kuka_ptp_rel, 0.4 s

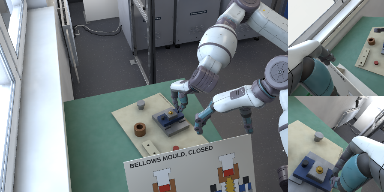R joints 155 26 -114 107 -98 96 -52, 748 -78 93, 2 -1 -100, 61 -79 2, 2, tips 21 42 152, 24 71 155, 9 56 79. L joints 151 64 -70 120 90 -101 55, 602 273 344, 0 0 -100, -100 0 0, 119, tips 21 14 152, 30 -130 154, 6 -130 154. Torso joints 276. Camera 728 901 998, 13 -75 -65, -99 -14 -4

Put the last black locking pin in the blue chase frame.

R: PTP_REL {A1 -0.70, A2 -0.05, A3 -0.32, A4 0.20, A5 -0.65, A6 -0.35, A7 0.56}
R: GRIP(0.0)
